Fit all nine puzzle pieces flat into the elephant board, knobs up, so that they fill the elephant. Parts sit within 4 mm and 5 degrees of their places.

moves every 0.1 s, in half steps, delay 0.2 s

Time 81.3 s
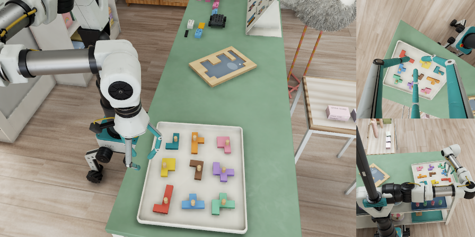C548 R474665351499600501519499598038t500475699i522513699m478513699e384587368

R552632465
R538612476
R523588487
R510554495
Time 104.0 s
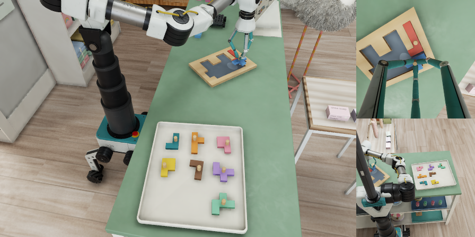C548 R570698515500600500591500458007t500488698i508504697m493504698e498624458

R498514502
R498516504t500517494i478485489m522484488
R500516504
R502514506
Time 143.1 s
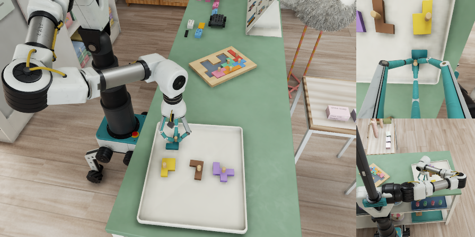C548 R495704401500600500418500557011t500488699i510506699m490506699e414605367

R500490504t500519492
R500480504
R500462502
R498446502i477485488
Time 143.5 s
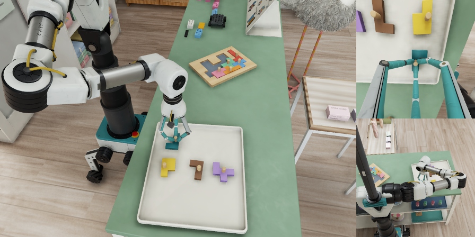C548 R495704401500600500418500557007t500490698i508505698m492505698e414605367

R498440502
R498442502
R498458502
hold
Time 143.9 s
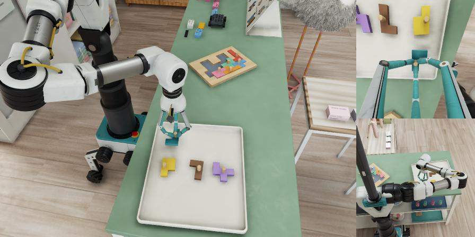C548 R495696401500600500418501557007t500490698i508505698m492505698e413603367

hold
hold
hold
R503492514500508500500e508496500
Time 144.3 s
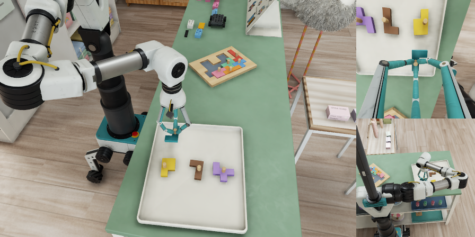C548 R495693401500600500418500557007t500490698i508505698m492505698e412602366

R506484528500516500500e516496501
R515476551500532500500
R520470571500548500500
R528470596500566500500
R535470616500582500500
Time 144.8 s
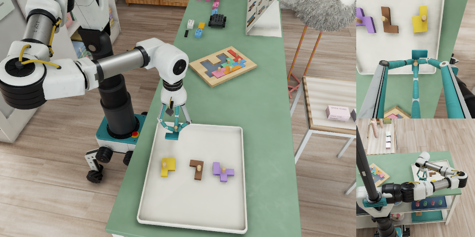C548 R496691404500600500422500562007t500490698i508505698m492505698e414601366

R542476631500592502500
R544482639500596502500
R543490643500598500500e618536541
R543494645500598500500e615538547
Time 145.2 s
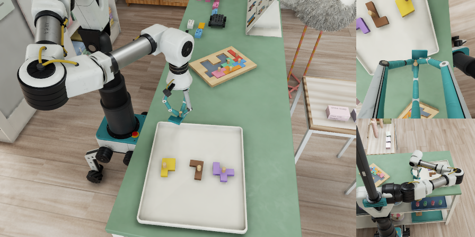C548 R501687420500600500451500587007t500490698i508505698m492505698e426605369

R543496645500600500500e619536557
R543496645502600500500
R545496645502600500500
R545496645500600500500
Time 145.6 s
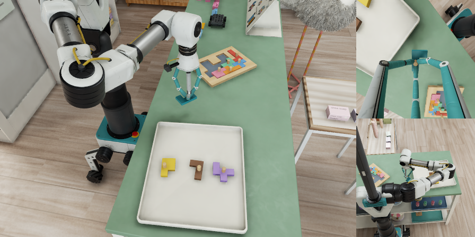C548 R508686441500600499501501600007t500490698i508505698m492505698e445611376

R543498645500600500500
R543498645500600500500
R543498645500600498500
R543498645500598498500
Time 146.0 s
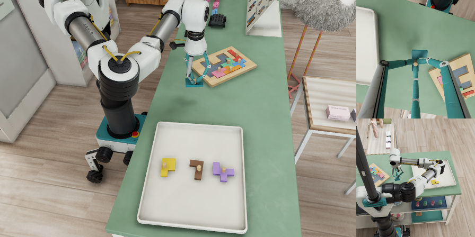C548 R515686463499600500551501586007t500490698i508505698m492505698e464617389

R543500645500596498500t500517494m523485488e583530615
R543504645500592498500e577526619
R543510641500580498500
R542520635500566498500
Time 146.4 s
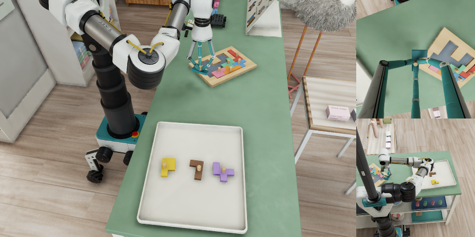C548 R522686485499600500587501549007t500490698i508505698m492505698e479623406

R533534616502546498500
R524548592502530498500
R515552557
R506548528
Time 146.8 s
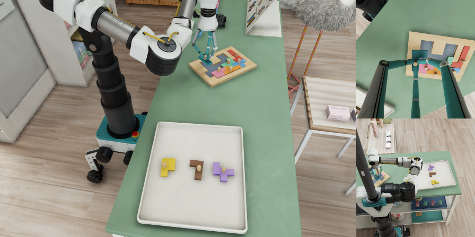C548 R529689506499600500599501513007t500490698i508505698m492505698e489627425

R501536512
R500522504
R500512502
R498506502
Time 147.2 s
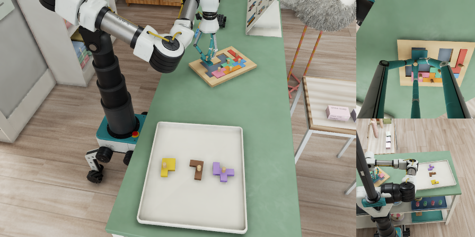C548 R531697513500600501600500506007t500490698i508505698m492505698e489631431

R498504502
hold
hold
hold
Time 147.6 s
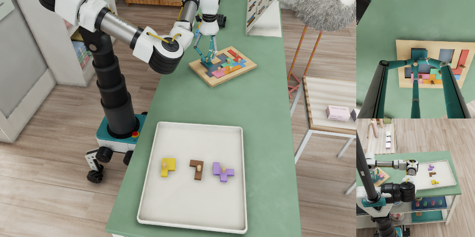C548 R531698513500600501600500506007t500490698i508505698m492505698e489632431

R498502500
R496506500
R494510500498500502500
R496514500
R496516502
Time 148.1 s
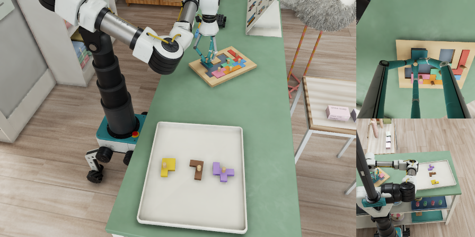C548 R531699512500600501600500506007t500490698i508505698m492505698e489633431

R498516502
R496514504500502500500
R494512506500504498500
R494508506
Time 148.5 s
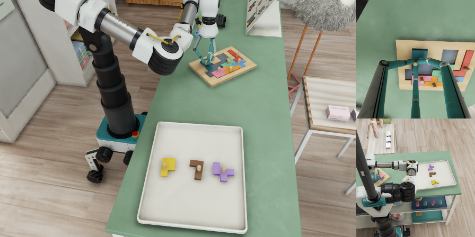C548 R531702512499600500600501506007t500490698i508505698m492505698e488634431

hold
R498502502
hold
hold
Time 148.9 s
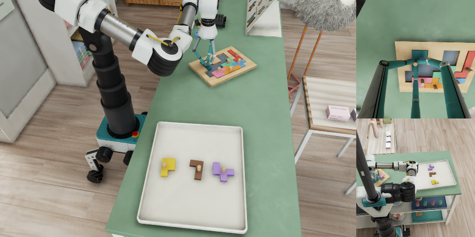C548 R530703513500600500600500504007t500490698i508505698m492505698e488635431

hold
R498500502t500513495i482488492m517489492
R498498502t500505499i494496498m506496498
Rt500499500i501500500m499500500
Rt500499500i501501500m499501500
Rt500498500i501501500m499501500
Rt500498500i502501500m498501500
R498496502t500494500i506503500m494503500
R498492502t500489500i511506500m489506500
R498476502t500490501i509505501m490505501
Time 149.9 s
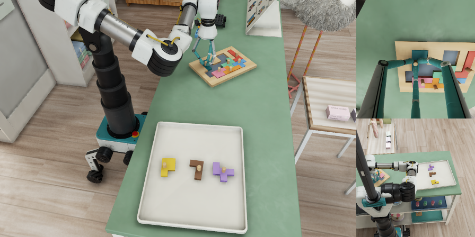C548 R530703513500600500600500504014t500486698i511507699m489507698e488635431

R498456498i506503501
R497432480500502500500e505466476
R495416454500504500500m499501500e499458452
R490422409500508500500e479458415
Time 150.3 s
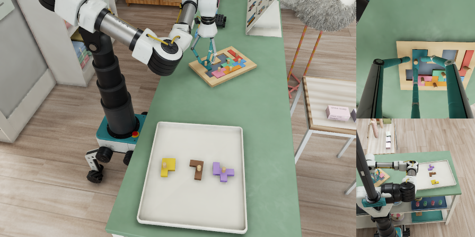C548 R530700512500600500600500504036t500475699i521512699m479512699e488634431

R484440369500512502500
R482462339500518502500
R479478326500522502500
R479490322500526502500
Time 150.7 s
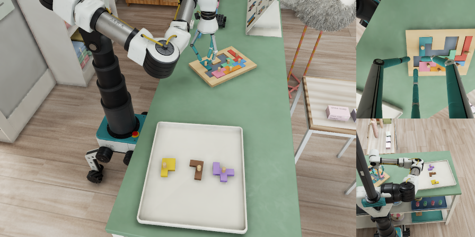C548 R529689498500600501600500500037t500475699i521512699m478513699e486628421

R479494322498528500500
R479496320498528500500
R479498320498528500500e390468391
R479498320498528502500
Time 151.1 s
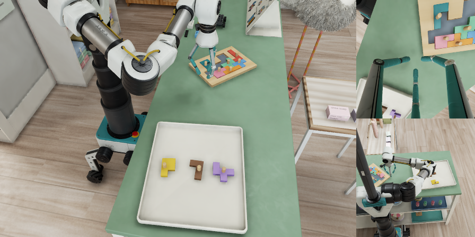C548 R526687471500600501599500486037t500475699i521512699m478513699e472626400

R479498322500528502500
R479496322500528502500
R479496320500528500500
R477498320498528500500
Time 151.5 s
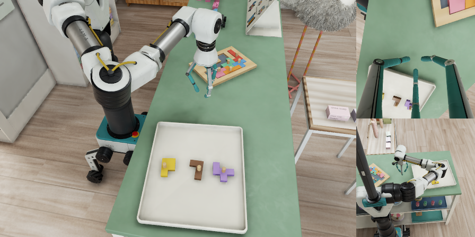C548 R523687443500600501596501472037t500475699i521512699m478513699e456621384

R479498320498528500500
R479500320498528500500e410458458
R479502320498528500500
R479508320498528500500
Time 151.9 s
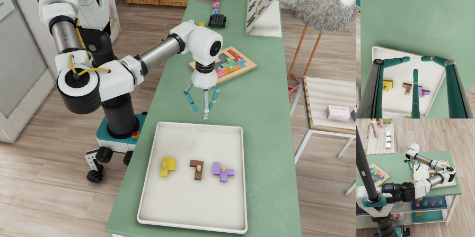C548 R520687415500600501591501458037t500475699i521512699m478513699e440616375

R479514324498526500500
R480528336498522500500
R483538357498516498500
R486548395498510498500
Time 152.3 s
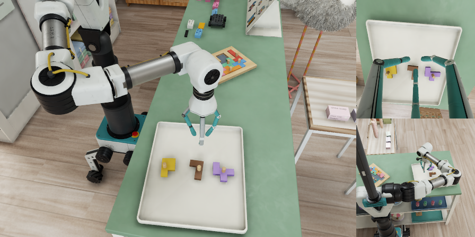C548 R517689387499600501584501445037t500475699i521512699m478513699e428610370

R490548433
R494536468
R497520488498502500500
hold
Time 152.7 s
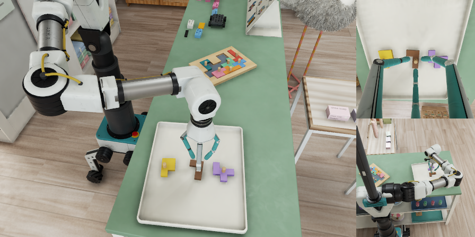C548 R515697371500600501580501440037t500475699i521512699m478513699e424610369

hold
hold
R498510504t500502500i498499500m502499500
R498522502t500508500i493496500m507496500
R498532502t500512500i490494500m510494500
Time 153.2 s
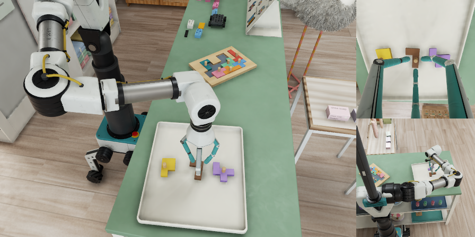C548 R515699369500600500580500440037t500475699i521512699m478513699e424611369

R498530502t500511500i490495500m510494500
R498522502t500503499i495497499m504497499
R498510502t500510497i487492495m513493496
Rt500501500i499499500m500500501
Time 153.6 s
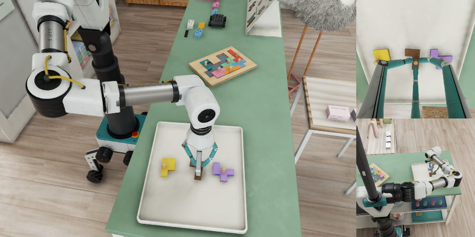C548 R515703369500600500580500440016t500487699i512507700m487507699e424612370

Rt500508498i491495497m509495497
Rt500515495i481489492m518489492
Rt500520492i475486488m525486488
R498490502t500517493i478487489m522487489
R498480502t500515494i481488491m519489491
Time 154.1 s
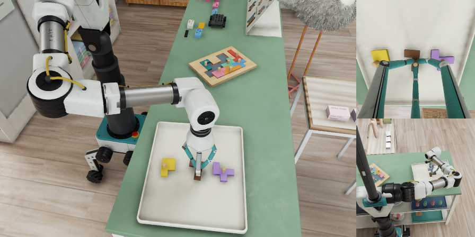C548 R515704369500600500580500440008t500489699i508505699m491505699e425613370

R498460502t500514495i482489492m518489492
R500444502i481488491m519488491
R500438502
R500442504e496480496
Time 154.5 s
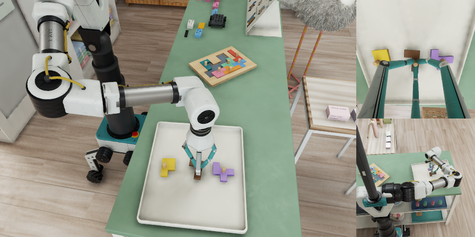C548 R515702369500600500580500440007t500490698i508505699m491506698e424612370

R498458504e500482496
hold
Ri482489492
hold
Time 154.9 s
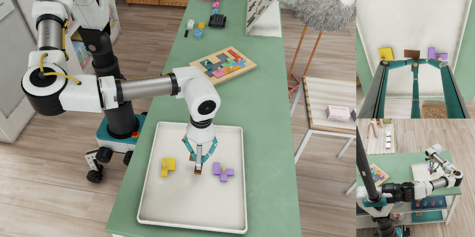C548 R515694369500600500580500440007t500490698i508505699m491505698e423609369

hold
Rm518489492
R498496506500498500500
R501490518500492500500
R504482538500482500500
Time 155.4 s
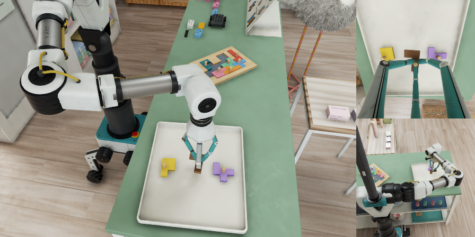C548 R515693369500600500580500440007t500490698i508505699m491505699e423608369

R510472571500466500500
R514466603500450500500
R520466635500430500500
R522470658500416500500
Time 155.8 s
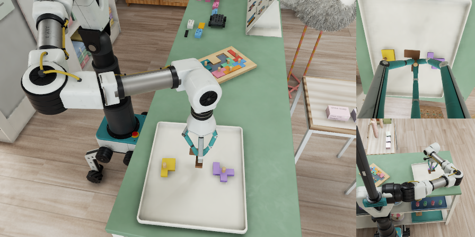C548 R516691374500600500584500446007t500490698i508505699m491505699e424609369

R525478674500406500500
R525486678500404500500e575522527
R525492682500402500500
R525494682500402500500t500513496i483489492
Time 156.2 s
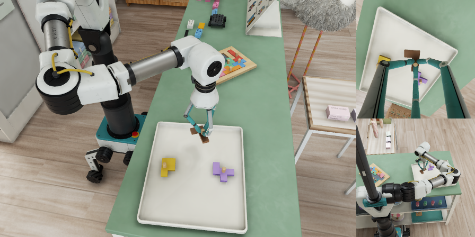C548 R520687399500600500599500490007t500490698i508505699m491505699e431611371

R525496682502402500500
R525496682502402500500
R525496682502402500500
R525498682500402500500t500512496i485490493m516490493e610518573
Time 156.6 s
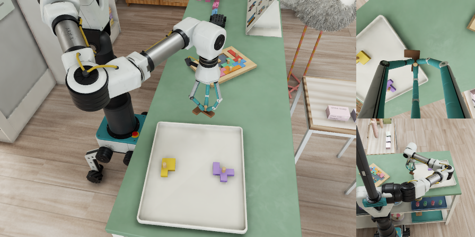C548 R524686426500600500591500541007t500490699i508505699m491505698e445615377

R525498682500402500500m515491493
R525496680500402500500t500511496i486491494
R525498680500402500500m514491494
R525498680500404498500
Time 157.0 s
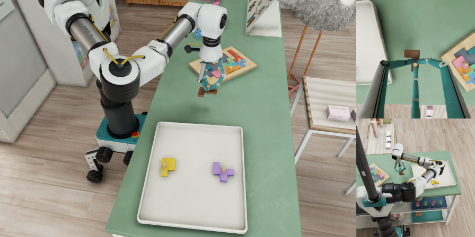C548 R528686454499600500559500581008t500489699i508505699m491505698e462619388

R525506682500412498500
R525512678502424498500
R520528662502442500500
R518544637500462498500
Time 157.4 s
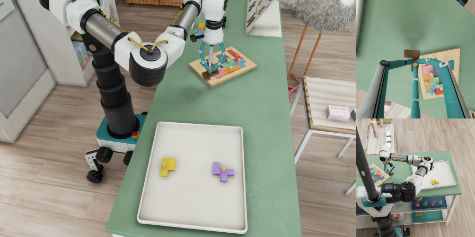C548 R532687481499600500512500599008t500489699i508505699m491505698e479621404

R510554593500478498500
R505556554
R501544522
R500528508
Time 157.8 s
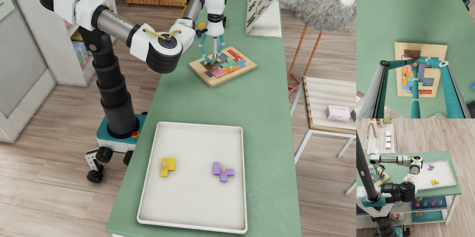C548 R535693501499600499491500600008t500489699i508505699m491505698e488624422

R498516504
R498508502
hold
hold
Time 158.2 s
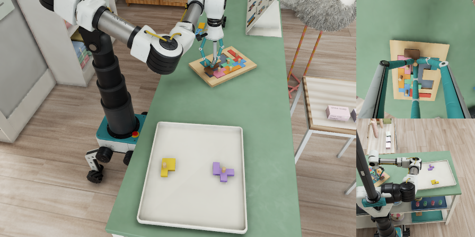C548 R536698503500600500490500599008t500489699i508505699m491505698e488627424

hold
Rm515490493
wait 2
R502500504
R504504504e504494502
R504508504
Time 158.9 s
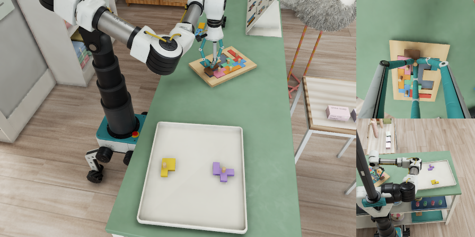C548 R535699503500600500490500599008t500489699i508505699m491505698e488627424

R502512502500498500500
R500516502
R498518502
R498516502500502500500
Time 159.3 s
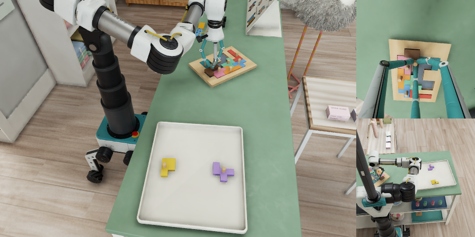C548 R536700503500600500489500599008t500489699i508505699m491505698e489627425

R496512502
R498508502
hold
R498502502
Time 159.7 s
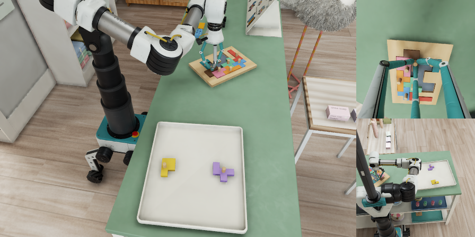C548 R536703503500600500490500599008t500489699i508505699m491505698e488628425

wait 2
R498498502t500506498i493495497m508495497
R498496502t500499500i500500501m501500500
Ri501501500m499500500
Rt500499500i501501500m499501500
Rt500498500i502501500m498501500
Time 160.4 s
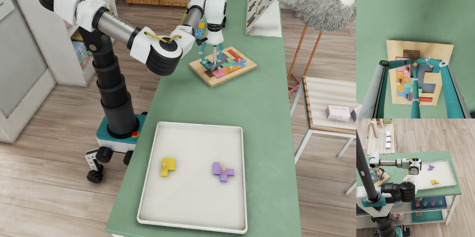C548 R536703503500600500490500600010t500488699i509505699m490506699e488628425

Rt500497500i502501500
R500496502t500491500i508505500m493504500
R500490502t500489500i511506500m491506500
R500474502m491505500
R498456498
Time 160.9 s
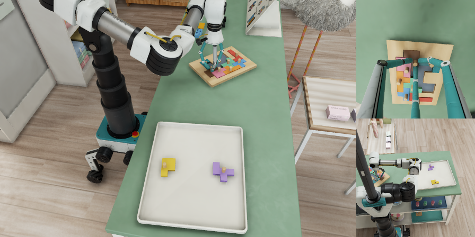C548 R536703503500600500490500600023t500481699i514509699m485508699e488628425

R497432476
R497416446498498500500
R498422400498494500500
R499440360498490500500
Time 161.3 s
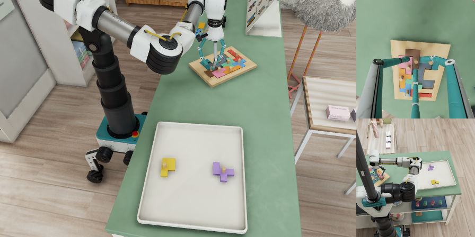C548 R536697501500600500490500600037t500475699i522512699m478512699e488626423

R498464332500488502500
R497480319500486502500
R497490315500484502500
R497494315500482500500e410468394
